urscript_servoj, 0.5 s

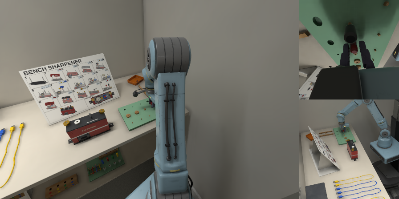R joints 35 23 3 109 -16 56 53, 445 -252 43, 1 0 -100, -98 19 0, 23. Torso joints 352. Base. Camera 5 130 550, 59 -50 -64, -64 -76 0
servoj([0.6177, 0.3978, 0.0471, 1.9016, -0.2765, 0.9810, 0.9331])
rq_move(174)
set_torso([0.352])
set_base([0.000, 0.000, 0.0000])

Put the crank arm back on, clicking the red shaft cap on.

servoj([0.6180, 0.4060, 0.0450, 1.9204, -0.2663, 0.9477, 0.9420])
set_base([0.000, 0.000, -0.0001])
